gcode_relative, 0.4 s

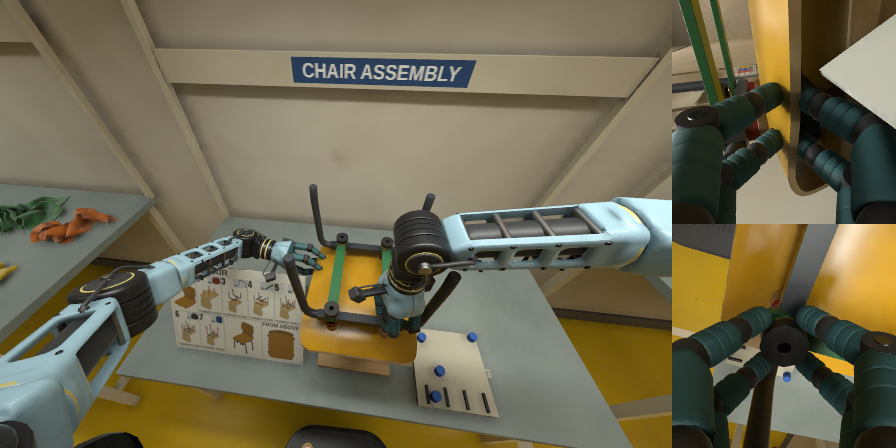R 339 -86 1057, 0 0 -100, 96 28 0, 15, tips 18 -15 131, 19 16 131, -19 16 131, -19 -16 131. L 511 88 979, -11 -98 -17, 10 16 -98, 1, tips 18 10 130, 19 -7 130, -19 -7 130, -19 11 130. Base. Camera 137 8 1502, 72 6 -70, 8 -100 0

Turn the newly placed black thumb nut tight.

T1 G91 G1 X0.5 Y0.9 Z-0.3 A0.0 B0.0 C-6.4 S0.0
T1 M100 (thumb) 0.1 8.3 -3.8
T1 M100 (index) 0.0 -15.3 -7.4
T1 M100 (middle) 0.0 -14.3 -7.0
T1 M100 (ring) 0.0 14.2 -7.7
T2 G91 G1 X0.0 Y0.0 Z0.0 A0.0 B0.0 C0.0 S0.0
